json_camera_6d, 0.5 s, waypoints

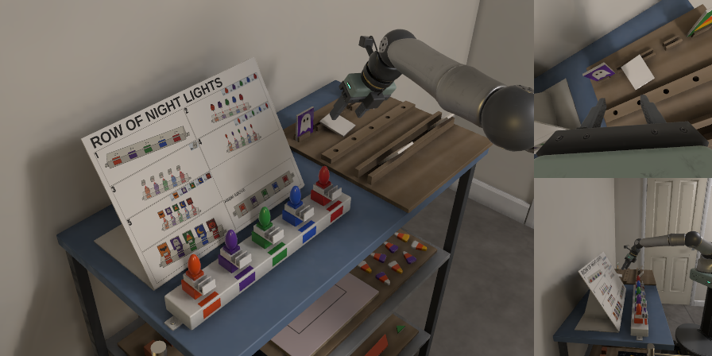R 185 -150 1416, -36 49 80, 88 -12 47, 61. Base. Camera 1703, 0 -80 -61
{"arm": {"position": [0.185, -0.150, 1.416], "rotation": [-0.324, -0.863, 0.387, 0.876, -0.119, 0.466], "gripper": 0.061}, "base": [0.000, 0.000, 0.000]}

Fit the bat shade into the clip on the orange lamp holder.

{"arm": {"position": [0.198, -0.157, 1.487], "rotation": [-0.613, -0.790, -0.013, 0.616, -0.488, 0.618], "gripper": 0.065}, "base": [0.000, 0.000, 0.000]}
